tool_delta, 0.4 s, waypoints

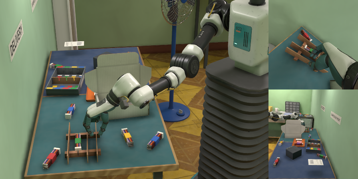R -151 814 1239, -11 99 -1, -99 -11 -11, 17, tips 15 31 125, 23 63 125, 6 62 126, -10 40 66, -21 39 59. Base. Camera 881, 0 46 89, 100 1 0

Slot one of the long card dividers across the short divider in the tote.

R495495540501500500499t500500500m500500500r500500500l500499500 B500500500
